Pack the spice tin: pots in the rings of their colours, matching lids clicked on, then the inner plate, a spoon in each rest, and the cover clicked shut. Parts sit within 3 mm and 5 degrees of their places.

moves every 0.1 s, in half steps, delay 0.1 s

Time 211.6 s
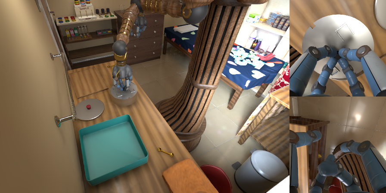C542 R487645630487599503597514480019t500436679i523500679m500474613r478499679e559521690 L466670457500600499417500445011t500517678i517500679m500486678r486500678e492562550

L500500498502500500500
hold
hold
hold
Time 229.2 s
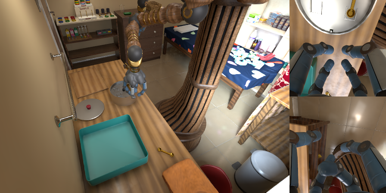C542 R487645630487599503597514480019t500436679i523500679m500474613r478499679e559520690 L488667433496600503513498599034t500527679i527500679m500473679r473500679e484590533

L551514403496484498500e451540408
L552514403496484500500e456538407
L552514405496484500500e464540402
L552514405496482498500e470538400
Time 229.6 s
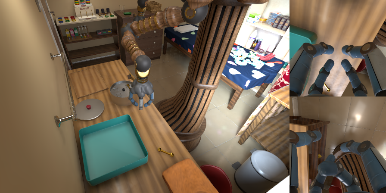C542 R487645630487599503597514480019t500436679i523500679m500474613r478499679e559520690 L499670412497600500501500600034t500527679i527500679m500473679r473500679e474599511

L552512403494482497500e476534399
L552512403494484499500e483532398
L554514405496484500500
L552514405496484500500
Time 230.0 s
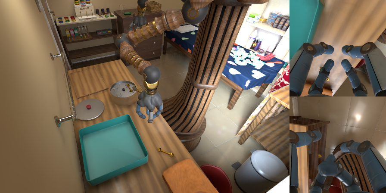C542 R487645630487599503597514480019t500436679i523500679m500474613r478499679e559520690 L511673391498600498488502599034t500527679i527500679m500473679r473500679e469607486

L552514405494484497500
L552516405494484497500
L552520407494484497500e508516402
L550526409494484497500
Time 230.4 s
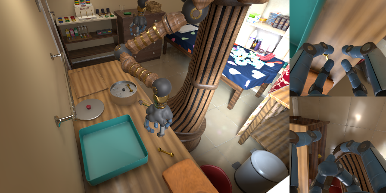C542 R487645630487599503597514480019t500436679i523500679m500474613r478499679e560521690 L522677370501600495476505597034t500527679i527500679m500473679r473500679e470612462

L545532414494486497500
L535540431494488499500
L525548454496492500500
L512548477
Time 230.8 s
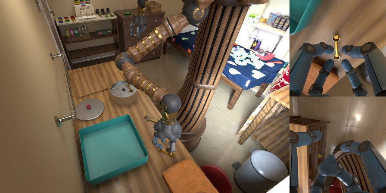C542 R487645629487599503597514480019t500436679i523500679m500474613r478499679e559521690 L530686355502600494467507594034t500527679i527500679m500473679r473500679e475616447

L503540494
L500520500
L498504502498500500500
L500500500
